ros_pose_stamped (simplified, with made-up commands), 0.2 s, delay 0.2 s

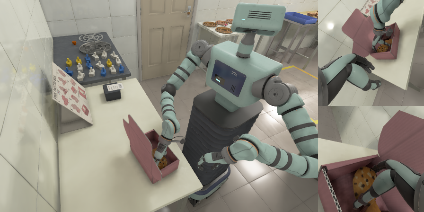R 529 58 56, 4 1 -100, 93 36 4, 81, tips 13 -13 102, 17 85 105, 4 86 105. L 420 248 193, 0 0 -100, -77 64 0, 32, tips 13 -17 104, 18 -62 105, 4 -62 105. Base. Camera 830 433 871, -44 -60 -67, -83 56 5
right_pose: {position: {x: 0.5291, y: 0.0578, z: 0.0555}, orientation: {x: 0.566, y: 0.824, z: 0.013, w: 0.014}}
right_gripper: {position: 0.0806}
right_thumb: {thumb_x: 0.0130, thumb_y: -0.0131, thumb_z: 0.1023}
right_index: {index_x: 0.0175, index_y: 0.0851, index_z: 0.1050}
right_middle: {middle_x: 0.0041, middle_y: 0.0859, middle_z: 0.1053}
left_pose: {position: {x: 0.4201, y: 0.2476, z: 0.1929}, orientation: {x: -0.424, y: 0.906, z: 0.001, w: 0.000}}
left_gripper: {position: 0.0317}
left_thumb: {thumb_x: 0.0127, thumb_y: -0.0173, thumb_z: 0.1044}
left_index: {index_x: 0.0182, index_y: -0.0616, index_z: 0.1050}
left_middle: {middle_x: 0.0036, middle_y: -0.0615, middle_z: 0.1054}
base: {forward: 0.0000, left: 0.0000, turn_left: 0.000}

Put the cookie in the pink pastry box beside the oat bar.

right_pose: {position: {x: 0.5289, y: 0.0537, z: 0.0153}, orientation: {x: 0.563, y: 0.826, z: 0.016, w: 0.011}}
right_gripper: {position: 0.0712}
right_thumb: {thumb_x: 0.0131, thumb_y: -0.0026, thumb_z: 0.1054}
right_index: {index_x: 0.0168, index_y: 0.0789, index_z: 0.1063}
right_middle: {middle_x: 0.0045, middle_y: 0.0816, middle_z: 0.1056}
left_pose: {position: {x: 0.4199, y: 0.2476, z: 0.1928}, orientation: {x: -0.424, y: 0.906, z: 0.001, w: 0.000}}
left_gripper: {position: 0.0318}
left_thumb: {thumb_x: 0.0128, thumb_y: -0.0170, thumb_z: 0.1045}
left_index: {index_x: 0.0182, index_y: -0.0620, index_z: 0.1050}
left_middle: {middle_x: 0.0036, middle_y: -0.0622, middle_z: 0.1047}
base: {forward: 0.0000, left: 0.0001, turn_left: 0.000}
